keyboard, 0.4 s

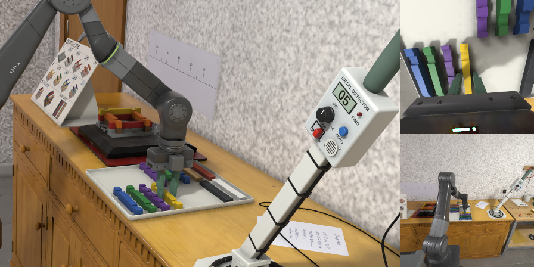R -32 537 1300, 0 100 0, 86 0 51, 26. Base. Camera 559, 3 27 96, 99 -10 0

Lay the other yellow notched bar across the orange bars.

> a1 x18
